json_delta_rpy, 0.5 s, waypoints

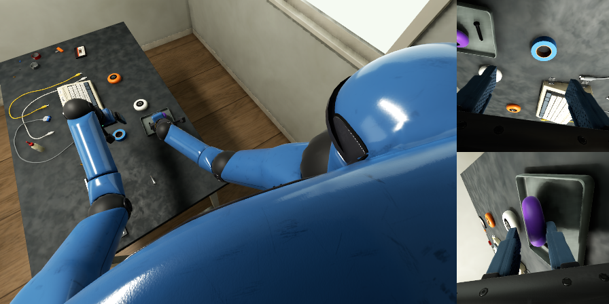R 734 -31 49, 81 2 -58, -58 -1 -81, 36. L 716 149 156, 42 -4 -91, 9 100 -1, 94. Base. Camera 83 -32 819, 37 -23 -90, -52 -85 0

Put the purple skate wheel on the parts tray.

{"right": {"position": {"x": -19.2, "y": -0.4, "z": -5.8}}, "left": {"position": {"x": 0.0, "y": 0.0, "z": 0.1}}, "base": {"forward": 0.1, "left": 0.1, "turn_left": 0.0}}
